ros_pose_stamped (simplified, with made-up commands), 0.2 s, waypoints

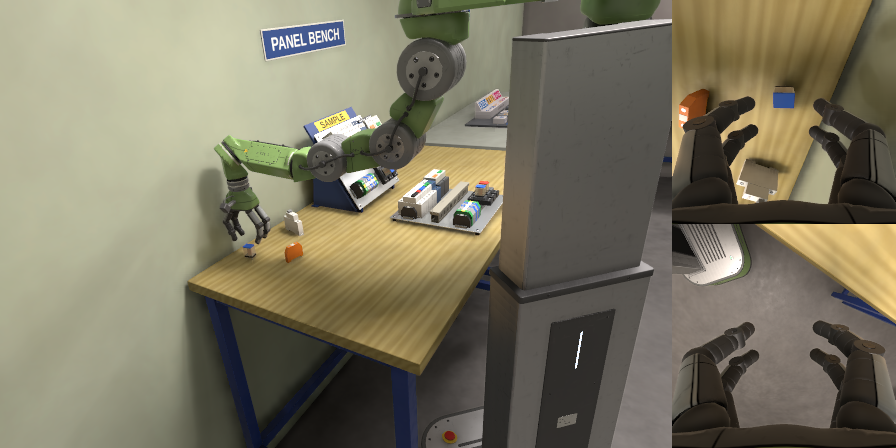R 419 -396 131, 0 0 -100, 97 -25 0, 64, tips 19 -40 146, 18 40 146, -18 40 146, -18 -40 146. L 420 633 68, 0 0 -100, 57 82 0, 65, tips 18 40 146, 18 -40 146, -18 -40 146, -18 40 146. Base. Camera -764 546 614, 90 -13 -42, -19 -98 -10
right_pose: {position: {x: 0.4187, y: -0.3964, z: 0.1313}, orientation: {x: -0.789, y: -0.614, z: 0.000, w: 0.001}}
right_gripper: {position: 0.0643}
right_thumb: {thumb_x: 0.0188, thumb_y: -0.0400, thumb_z: 0.1463}
right_index: {index_x: 0.0184, index_y: 0.0403, index_z: 0.1464}
right_middle: {middle_x: -0.0184, middle_y: 0.0399, middle_z: 0.1463}
right_ring: {ring_x: -0.0184, ring_y: -0.0398, ring_z: 0.1463}
left_pose: {position: {x: 0.4204, y: 0.6335, z: 0.0683}, orientation: {x: 0.299, y: 0.954, z: 0.001, w: 0.001}}
left_gripper: {position: 0.0646}
left_thumb: {thumb_x: 0.0184, thumb_y: 0.0403, thumb_z: 0.1465}
left_index: {index_x: 0.0184, index_y: -0.0403, index_z: 0.1464}
left_middle: {middle_x: -0.0184, middle_y: -0.0399, middle_z: 0.1464}
left_ring: {ring_x: -0.0184, ring_y: 0.0399, ring_z: 0.1462}
base: {forward: 0.0000, left: 0.0000, turn_left: 0.000}

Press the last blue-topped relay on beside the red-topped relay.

right_pose: {position: {x: 0.4187, y: -0.3970, z: 0.1313}, orientation: {x: -0.789, y: -0.614, z: -0.001, w: 0.001}}
right_index: {index_x: 0.0184, index_y: 0.0408, index_z: 0.1465}
right_middle: {middle_x: -0.0184, middle_y: 0.0402, middle_z: 0.1463}
right_ring: {ring_x: -0.0184, ring_y: -0.0382, ring_z: 0.1457}
left_pose: {position: {x: 0.4200, y: 0.6315, z: 0.0683}, orientation: {x: 0.299, y: 0.954, z: -0.002, w: 0.001}}
left_gripper: {position: 0.0643}
left_thumb: {thumb_x: 0.0186, thumb_y: 0.0409, thumb_z: 0.1463}
left_index: {index_x: 0.0184, index_y: -0.0409, index_z: 0.1464}
left_middle: {middle_x: -0.0184, middle_y: -0.0402, middle_z: 0.1464}
left_ring: {ring_x: -0.0184, ring_y: 0.0400, ring_z: 0.1461}
base: {forward: 0.0001, left: -0.0001, turn_left: 0.000}
